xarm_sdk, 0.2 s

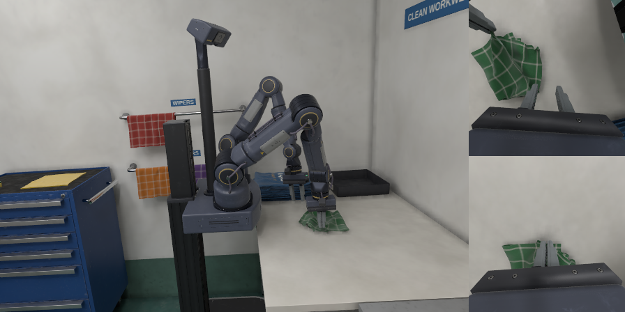R 417 -121 841, 5 8 -100, -100 7 -5, 2. L 355 64 888, 7 -14 -99, -82 55 -14, 36. Base. Camera 119 -1312 1420, -3 97 -22, 100 2 -7
right.set_servo_cartesian([416.9, -121.4, 841.5, -177.2, 4.8, -93.6])
right.set_gripper_position(16)
left.set_servo_cartesian([354.6, 64.3, 888.0, -172.1, -4.3, -124.2])
left.set_gripper_position(280)
base.move(0.0, 0.0, 0.0)

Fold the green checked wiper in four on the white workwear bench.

right.set_servo_cartesian([423.9, -123.2, 865.8, -178.6, 5.6, -93.7])
right.set_gripper_position(1)
left.set_servo_cartesian([354.2, 50.0, 883.5, -172.5, -4.9, -119.2])
base.move(-0.2, 0.1, 0.0)
